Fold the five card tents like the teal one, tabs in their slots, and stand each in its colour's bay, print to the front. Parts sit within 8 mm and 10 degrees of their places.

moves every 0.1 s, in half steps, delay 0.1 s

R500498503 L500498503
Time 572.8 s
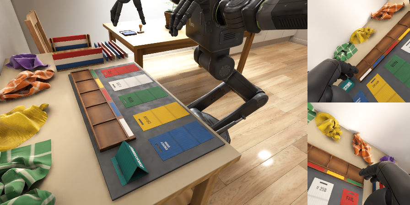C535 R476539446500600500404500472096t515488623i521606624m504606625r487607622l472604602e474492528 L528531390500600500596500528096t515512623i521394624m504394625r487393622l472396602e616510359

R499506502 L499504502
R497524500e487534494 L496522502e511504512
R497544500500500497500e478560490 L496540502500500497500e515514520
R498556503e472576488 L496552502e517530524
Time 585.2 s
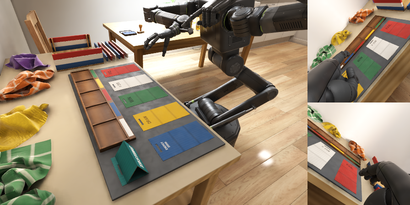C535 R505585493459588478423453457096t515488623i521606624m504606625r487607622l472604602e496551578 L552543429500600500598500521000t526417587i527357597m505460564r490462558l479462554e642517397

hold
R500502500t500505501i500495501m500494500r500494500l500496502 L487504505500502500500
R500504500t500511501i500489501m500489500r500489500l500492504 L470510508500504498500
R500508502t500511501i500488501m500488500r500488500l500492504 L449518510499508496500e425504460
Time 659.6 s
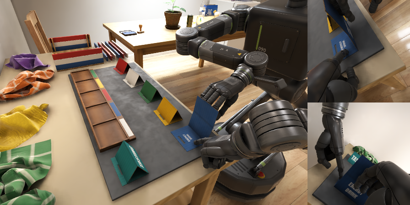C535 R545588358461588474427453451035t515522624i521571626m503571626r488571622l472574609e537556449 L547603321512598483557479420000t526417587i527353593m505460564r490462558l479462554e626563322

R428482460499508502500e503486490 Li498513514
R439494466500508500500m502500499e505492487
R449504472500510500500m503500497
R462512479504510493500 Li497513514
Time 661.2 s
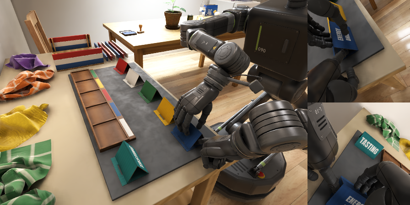C535 R534593351498600499412497453033t514523625i521571625m505571625r488571622l472574609e540547442 L547603321512598483557479420000t526417587i528353592m505460564r490462558l479462554e626563321

R496516500503500495500t501499499m500501497 Li497513514
R478518490509500484500 L505514498
R473516487513500477500m499500501
R480506491507500488500
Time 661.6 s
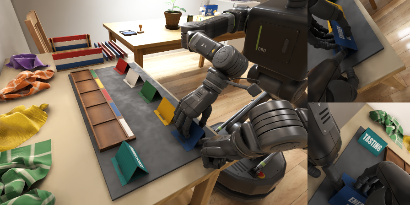C535 R531596350506600504412507453036t515521624i521572626m504572623r488571622l472574609e542549439 L547603321512598483557479420000t526417587i527353592m505460564r490462558l479462554e626563321

R489498496498500503500t500502500
R497490501492500514500t500506500i500499499m500499501
R501486503489500515500t501510500i500499500 Li499513514
R503488504t501514500
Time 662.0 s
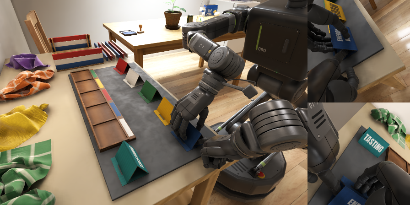C535 R530595349502600501412502453037t515519625i521571625m504571625r488571622l472574609e542548440 L547603321512598483557479420000t526417587i526353593m505460564r490462558l479462554e626563321

R500490504497500505500t502516498i500501500 L505514498491498495500i500513514
R498484503t502516497 L504512500495498497500
R499474502498502503500t502515495 L503512502500498500500i501513514
R503452504495502509500t502512495e495472504 L501510503505500503500i501513514
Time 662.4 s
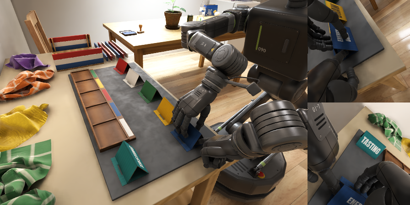C535 R531592349500600499412499453027t516530624i521571625m504571625r488571622l472574609e541548440 L546604322510598486558483420000t526417587i527355596m505460564r490462558l479462554e627564321

R508438507491500516500t501505495e491464509 L501510503507500504500i500514513
R508448507492500514500t499494498 L503508502503500502500i500512512
R506476506496500507500t498488502 Li499509508
Rt498490504 Li498506506
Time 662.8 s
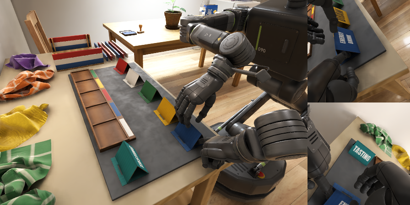C535 R531585350492600496412491454030t515526622i521571625m504571625r488571622l472574609e539543442 L546604322506599491558489419000t526417587i528360601m505460564r490462558l479462554e628565321

Li497502502
Rt500498502 Li496499498
Li496496495
Li497495494
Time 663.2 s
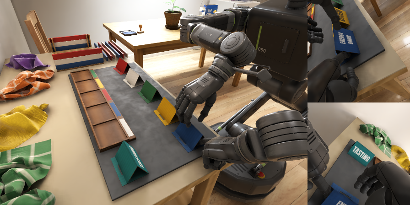C535 R531585350492600496412491453034t515523624i521571625m504571625r488571622l472574609e539543442 L546605322507599490557488419000t526417587i525356596m505460564r490462558l479462554e628566321

R500498504 L501504503497498498500i498495494
Li502498498
Li504502503
Li507506508
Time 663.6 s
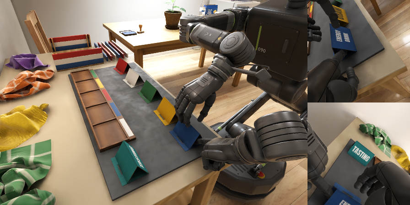C535 R531585350492600496412491454034t515523624i521571625m504571625r488571622l472574609e539542442 L546605322508599489558487420000t526417587i526353592m505460564r490462558l479462554e628566321

Li507510512
Li506513513
Li505507508
R506488506500496500500t500494500i500506500m500506500r500507500l500506500 L504500500500500500500i503502502
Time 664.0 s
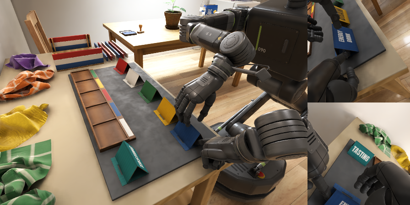C535 R531585350492600496412491454034t515522624i521572625m504571625r488571622l472574609e539542442 L546604322507599490559488420000t526417587i531357598m505460564r490462558l479462554e628566321

R517468514500488500500t500488500i500511500m500512500r500512500l501508500 L506496497502502501500i499500499
R528448525501476503500t500483500i500516500m500517500r500515500l501513500 L512488491502502501500i496495493
R534442537503468506500t500482500i500518500m500518500r500517500l501513499 L518480480i492494493
R530452544505464512500t500481500i500518500m500518500r500517500l500514497 L527474469497500498500i494495493
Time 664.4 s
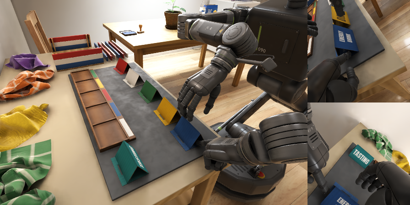C535 R536577354491599495419490442066t515507625i521588625m504588625r488587622l473588609e536539447 L548603320506599491558489419000t526417587i527355595m505460564r490462558l479462554e629565320

R525468546506464515500t500482499i500517499m500518500r500516500l500513495 L533468457490500494500i499498497
R518486545506464517500t500487498i500512499m500513500r500514500l499512494 L538460453487496490500i502503504
R514492545508464518500i500506499e479486546 L533448457487490490500i503503504
R511496545507466520500i500502500l499505497e481486547 L534436468491484492500i502503504
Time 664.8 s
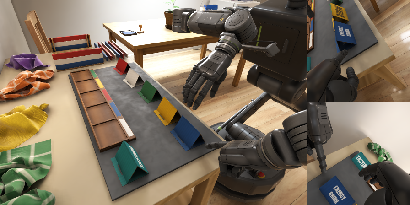C535 R539573362481598496437484424096t515489623i521606624m504606625r487606622l473601604e531536456 L554596311511598485560481422000t526417587i526355595m505460564r490462558l479462554e632560318

R509498546507466520500e483488548 L540422474492476493500
R509502546507466520500 L552416485495470497500
R510500544507466520500 L558420503499466502500
R511502545507466520500 L562426521502464505500
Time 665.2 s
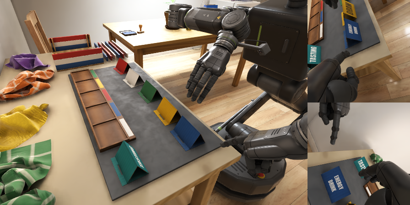C535 R541573371467594494462481410096t515488623i521604625m504606625r487607622l473601604e528534465 L565579308516598485575478437000t526417587i527356597m505460564r490462558l479462554e641555314

R510502544506466522500 L561432530503464506500
R509502546506466522500 L561434534505464507500
R508502548509468521500 L561434534507466508500
R509502546509468521500 L561434534507466508500e573476493
